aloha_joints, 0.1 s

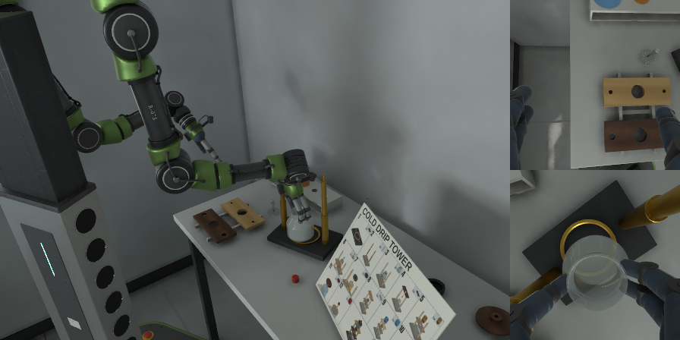R joints 47 -1 87 41 -85 75, 403 -459 848, 12 -11 -99, -63 -78 1, 47, tips 0 -31 144, 12 33 146, -12 32 146. L joints -20 10 85 49 -88 67, 523 -57 941, 28 -29 -91, -59 -80 7, 126, tips 0 75 145, 12 -74 147, -12 -74 147. Torso joints 767. Base. Camera -689 -975 1690, 75 45 -48, 47 -88 -10
[-0.354, 0.178, 1.485, 0.847, -1.528, 1.172, 1.00, 0.000, 0.075, 0.145, 0.012, -0.074, 0.147, -0.012, -0.074, 0.147, 0.820, -0.023, 1.518, 0.707, -1.483, 1.308, 0.37, 0.000, -0.031, 0.144, 0.012, 0.033, 0.146, -0.012, 0.032, 0.146, 0.767, 0.000, 0.000, 0.000]

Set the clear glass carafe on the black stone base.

[-0.354, 0.178, 1.485, 0.847, -1.528, 1.171, 1.00, 0.000, 0.075, 0.145, 0.012, -0.074, 0.147, -0.012, -0.074, 0.147, 0.774, 0.039, 1.441, 0.691, -1.455, 1.346, 0.26, 0.000, -0.012, 0.139, 0.012, 0.015, 0.142, -0.012, 0.013, 0.141, 0.767, 0.000, 0.000, 0.000]
